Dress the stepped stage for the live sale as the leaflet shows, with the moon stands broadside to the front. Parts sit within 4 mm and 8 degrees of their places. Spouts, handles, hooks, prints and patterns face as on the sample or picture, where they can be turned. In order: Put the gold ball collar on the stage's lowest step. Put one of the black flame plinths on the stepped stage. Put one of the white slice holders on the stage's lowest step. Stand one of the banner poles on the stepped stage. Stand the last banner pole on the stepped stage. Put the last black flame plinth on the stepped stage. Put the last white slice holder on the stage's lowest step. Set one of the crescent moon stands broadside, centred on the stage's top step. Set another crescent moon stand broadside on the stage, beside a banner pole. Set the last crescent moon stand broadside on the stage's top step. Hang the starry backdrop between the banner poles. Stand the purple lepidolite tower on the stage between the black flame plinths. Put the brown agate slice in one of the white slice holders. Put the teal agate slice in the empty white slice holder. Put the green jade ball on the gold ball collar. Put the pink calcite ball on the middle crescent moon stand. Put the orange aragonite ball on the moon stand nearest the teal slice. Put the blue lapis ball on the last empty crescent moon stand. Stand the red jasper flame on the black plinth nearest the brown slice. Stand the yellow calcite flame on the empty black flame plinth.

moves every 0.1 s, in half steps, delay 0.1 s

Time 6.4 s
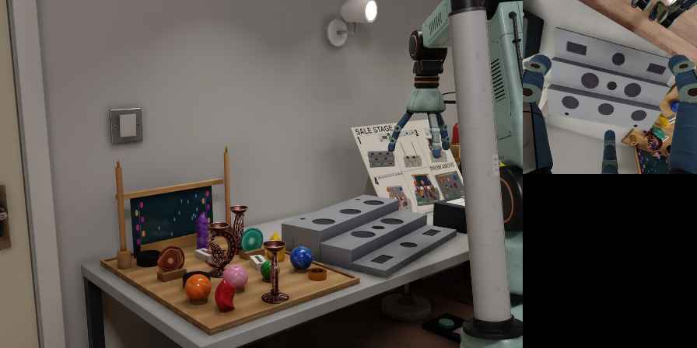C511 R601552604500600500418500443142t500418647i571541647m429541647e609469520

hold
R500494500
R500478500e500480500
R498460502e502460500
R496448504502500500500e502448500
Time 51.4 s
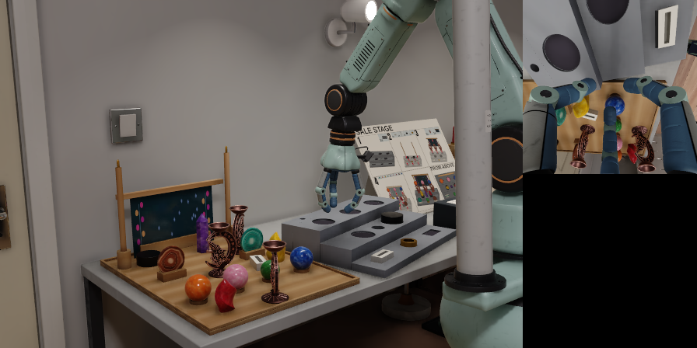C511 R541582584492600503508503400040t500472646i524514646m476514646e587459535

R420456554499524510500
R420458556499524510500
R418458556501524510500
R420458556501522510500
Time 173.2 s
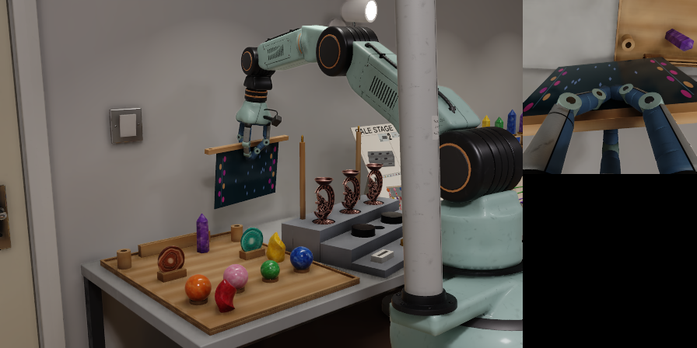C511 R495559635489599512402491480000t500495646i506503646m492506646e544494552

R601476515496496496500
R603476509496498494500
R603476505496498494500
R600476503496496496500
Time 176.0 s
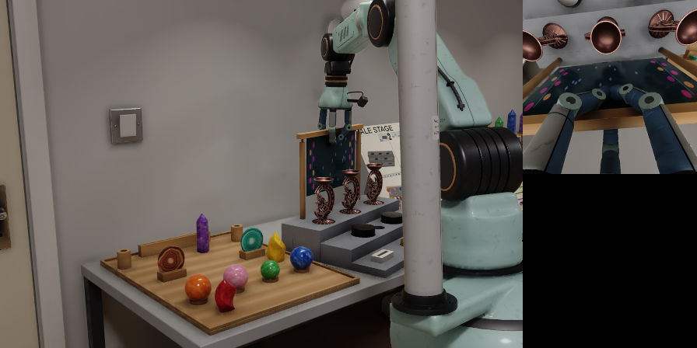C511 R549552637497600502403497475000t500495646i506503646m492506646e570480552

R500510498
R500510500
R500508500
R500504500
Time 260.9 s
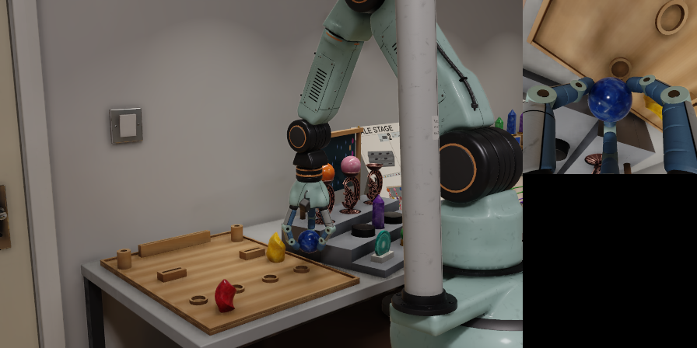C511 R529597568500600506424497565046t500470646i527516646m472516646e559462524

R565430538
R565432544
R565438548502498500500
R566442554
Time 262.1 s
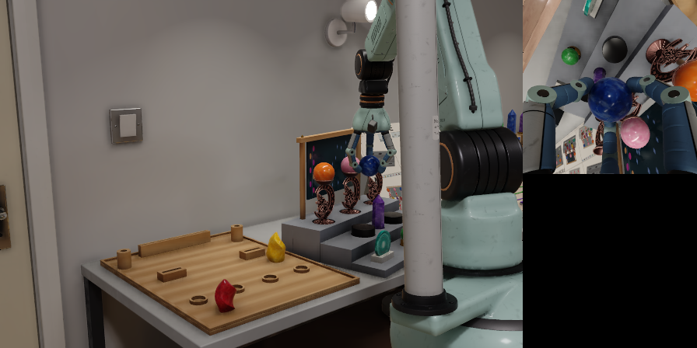C511 R568562604500600506422496562046t500470646i526516646m473516646e578459525

R539482594
R533490596502498500500
R529496598
R521504599
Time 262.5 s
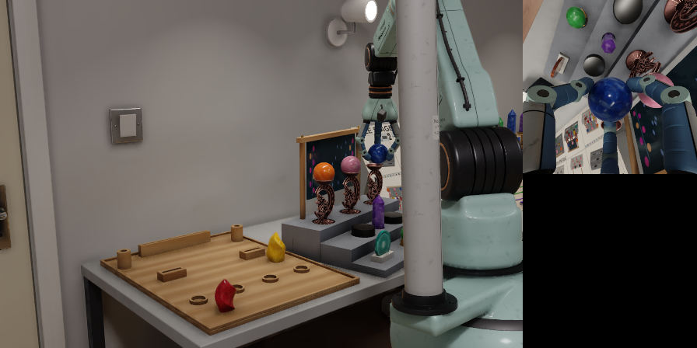C511 R578558627500600505421497561046t500470646i526516646m473516646e581470544

R513510597500498498500
R506514584
R500514564502500500500
R499512546
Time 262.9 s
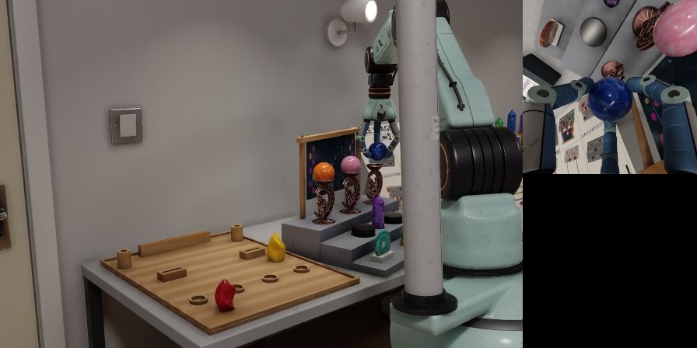C511 R581560645501600504420498561046t500470646i526516646m473516646e582483556

R498510530
R497506514
R498502504
hold
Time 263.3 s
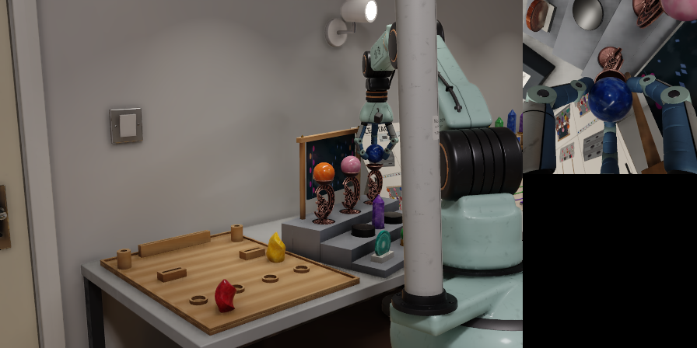C511 R580563652501600505421497561046t500470646i526516646m473516646e582491563

hold
R500500500
R500502500
R500506498
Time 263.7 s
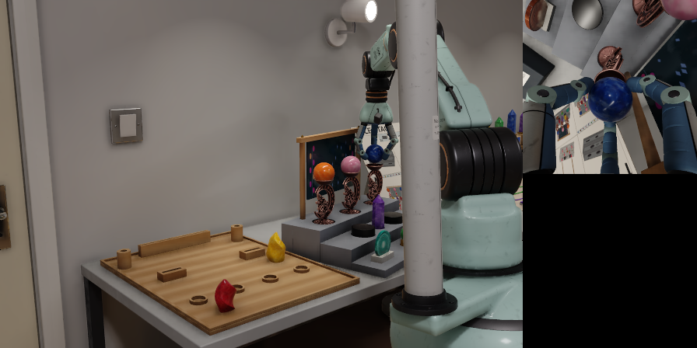C511 R580563652501600506421497561046t500470646i526516646m473516646e582491562

R500508498i472485485
R500508500
R500508500
R500510500
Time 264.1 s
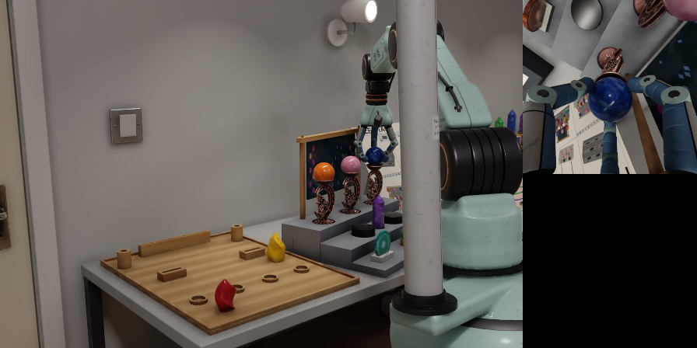C511 R580565652501600505421497561046t500470646i526516646m472516646e582491563

R500508500
R500508500
R500510500
R500508498
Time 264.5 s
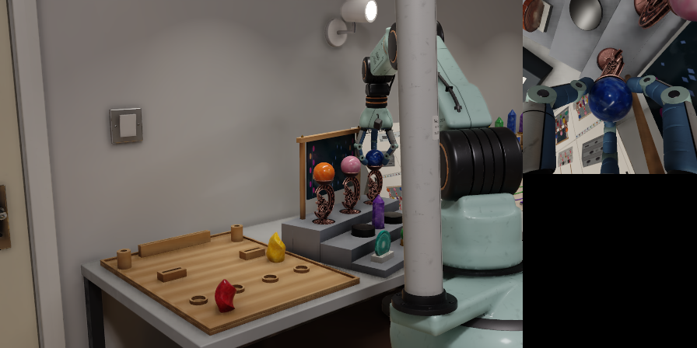C511 R580567652501600506421497561046t500470646i526516646m472516646e582491563

hold
R500500500
hold
hold
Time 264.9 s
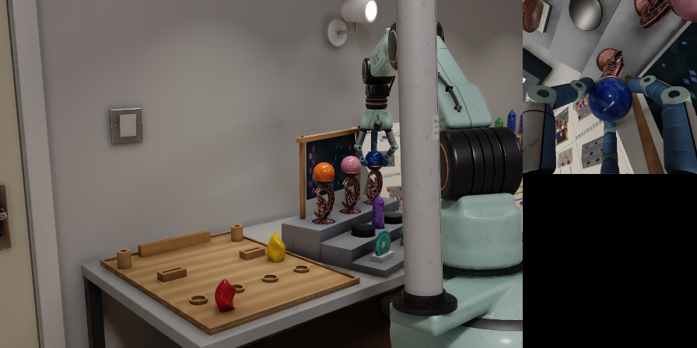C511 R580567652501600506421497561046t500470646i526516646m472516646e582491563

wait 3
Rt500512496i484491494m517491494
Rt500501500i498499500m502499500
Rt500498500i502501500m498501500
Rt500496500i503502500m497502500
Rt500492500i507504500m494504500
Rt500491500i508504500m493504500
Rt500494500i505502500m496502500
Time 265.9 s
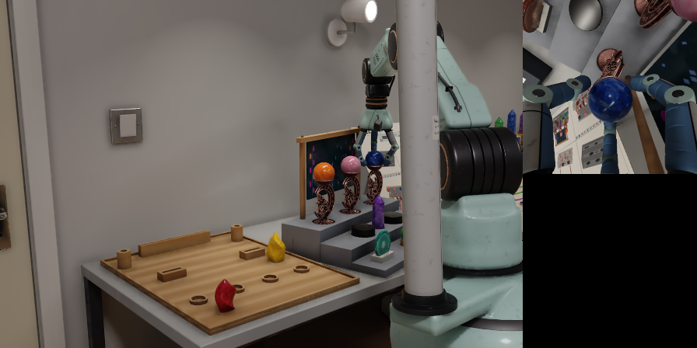C511 R580567652501600506421497561058t500464646i531519647m468519647e582491563

hold
R500494500
R500482500
R500470498
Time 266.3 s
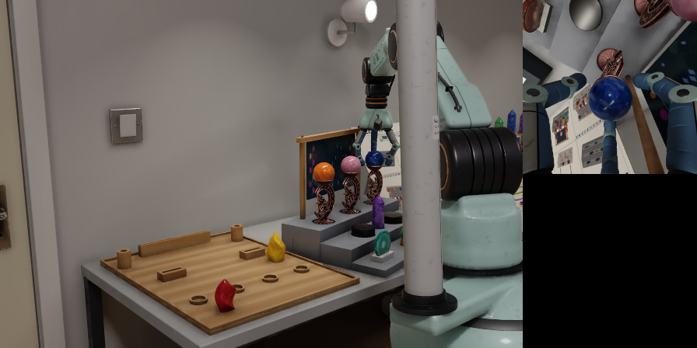C511 R580566652501600505421497561065t500460646i535520647m465521647e582491563

R498462494
R491460485
R480464467
R466466448
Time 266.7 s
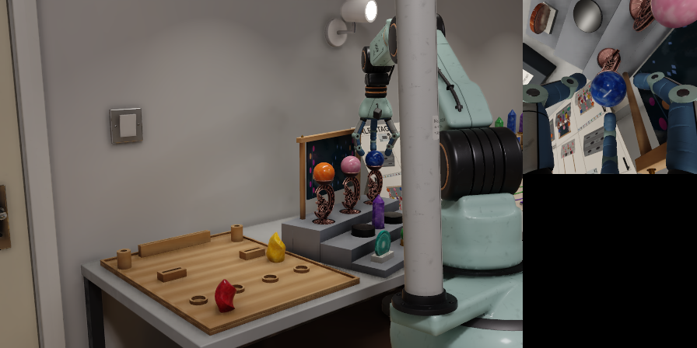C511 R579559650500600506421497561065t500460646i535520647m465521647e582488560

R455464429500498500500
R446466418498496500500
R444472414498496500500
R442478416498496500500
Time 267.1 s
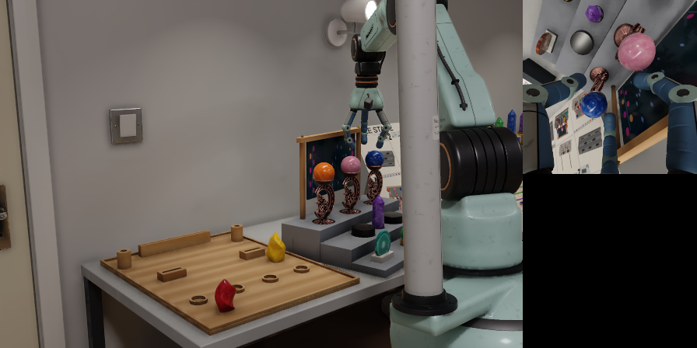C511 R567551631501600506419497559065t500460646i535520647m465521647e577471543

R442484416498496500500
R440490412496496500500
R440496412496496500500
R442502414498496500500
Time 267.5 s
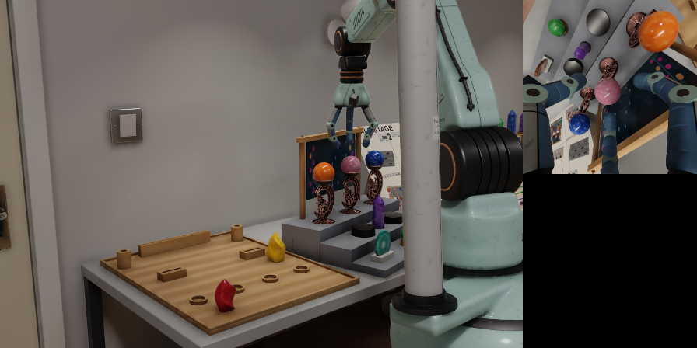C511 R554548613501600505418498557065t500460646i535520647m465521647e573461529

R440506414498496500500
R440512416498496502500
R440518416496496502500
R440522416496496500500
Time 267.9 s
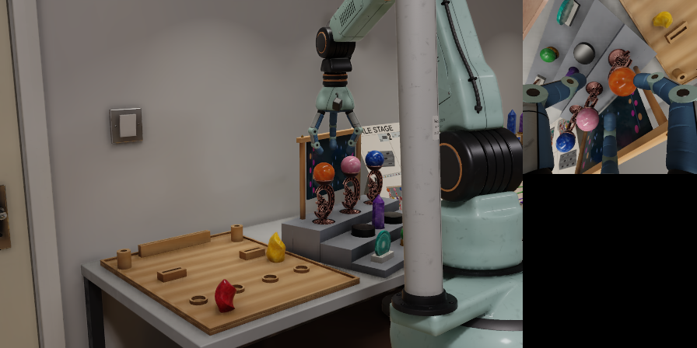C511 R543551596500600505416498554065t500460646i535520647m465521647e572457519

R440526418498496500500
R440530418498494500500
R442534420
R442538420498496502500
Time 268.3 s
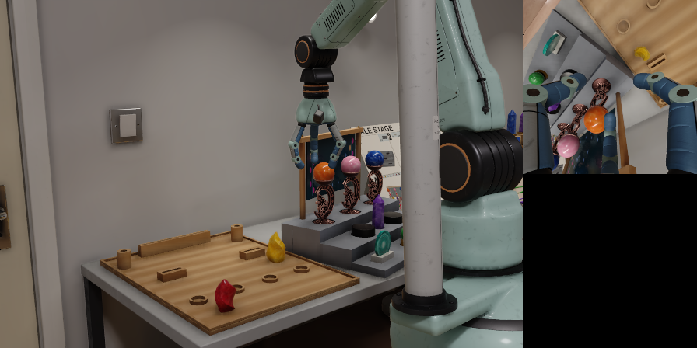C511 R529557578501600504414499551065t500460646i535520647m465521647e570454511

R443540424498496502500
R443542424498496500500
R441544424498496500500
R441544424498496502500
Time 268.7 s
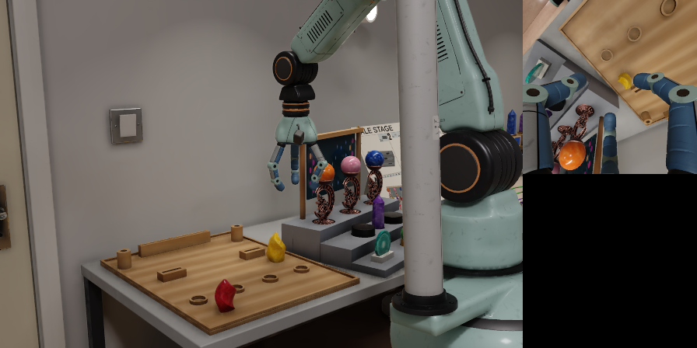C511 R517566561501600503413499549065t500460646i535520647m465521647e567454508

R445546424496496502500
R445548424496496502500
R443548426498494500500
R443546428
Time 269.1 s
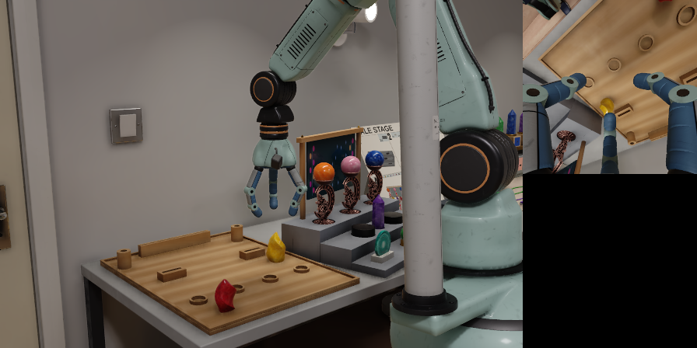C511 R502577542500600502411499546065t500460646i535520647m465521647e557457507

R443548426498496502500
R443548426498496502500
R443546426498496500500
R445544430498496500500
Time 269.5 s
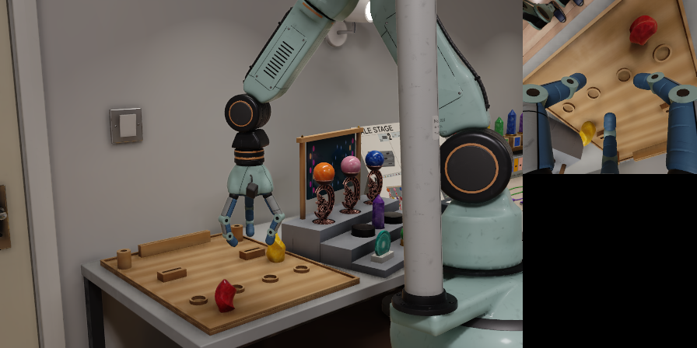C511 R490588526501600501410500543065t500460646i535520647m465521647e545461505

R447542433498496502500
R458534445
R471524464
R485514479
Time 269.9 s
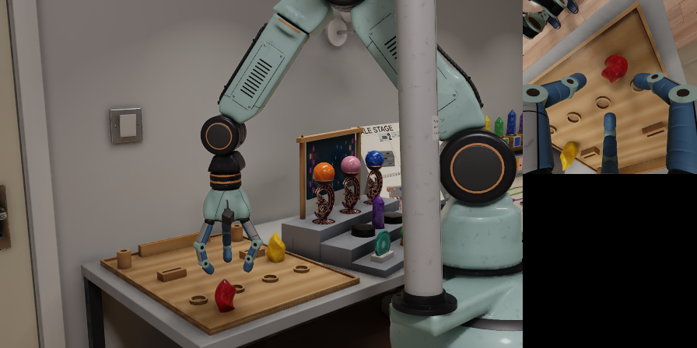C511 R481595515500600501409500542065t500460646i535520647m465521647e537466502

R493506492
hold
hold
hold
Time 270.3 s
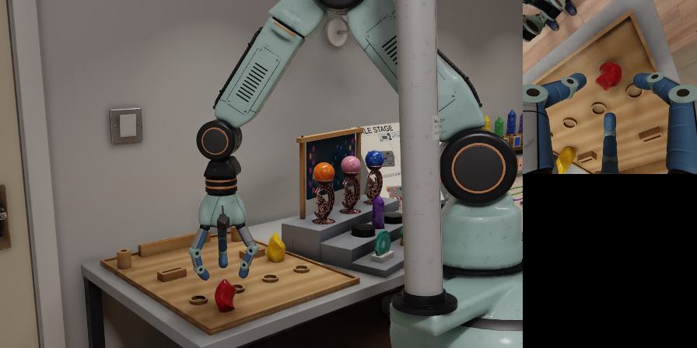C511 R480596513500600501409500542065t500460646i535520647m465521647e534467501

R500506500
R500514500
R500528500
R500538500498500502500
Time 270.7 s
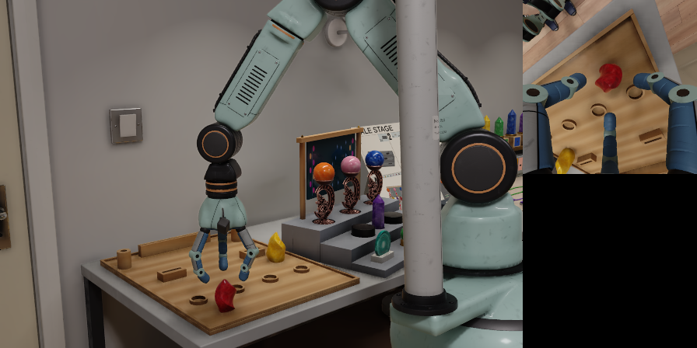C511 R480598513500600501409499542065t500460646i535520647m465521647e534468502

R500544500
R502540500500500500500
R502532500
R500520500
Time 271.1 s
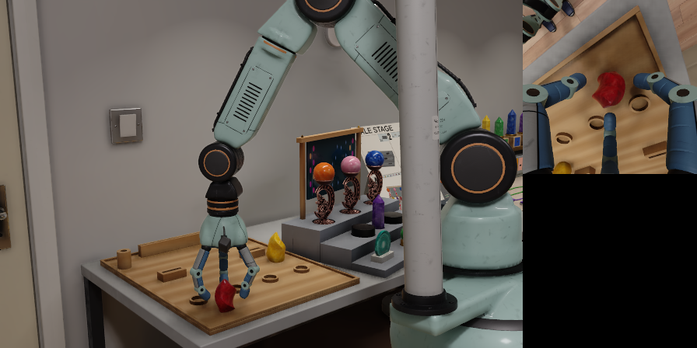C511 R480607513499600500409499542065t500460646i535520647m465521647e528472503

hold
hold
Rt500505500i496497500m504497500
hold
